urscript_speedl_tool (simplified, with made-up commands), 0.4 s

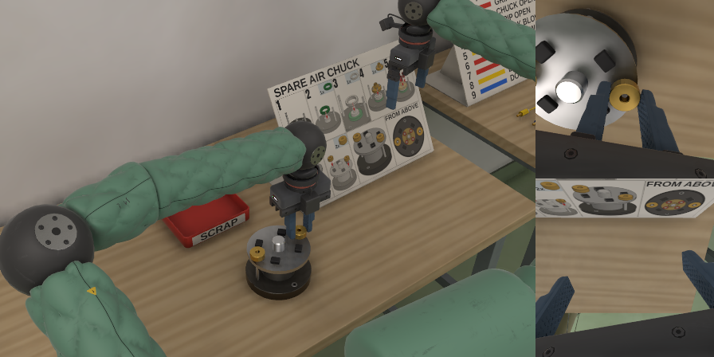R 304 741 1201, 0 100 0, 67 0 75, 110. L 59 881 912, 0 100 0, 86 0 50, 29. Camera 986, 0 64 77, 100 1 0

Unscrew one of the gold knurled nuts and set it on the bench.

right: speedl(in_tool([0.000, 0.000, 0.000, 0.00, 0.00, 0.00]), a=5)
right: rq_move(0)
left: speedl(in_tool([0.000, 0.000, 0.000, 0.00, 0.01, -2.20]), a=5)
left: rq_move(212)
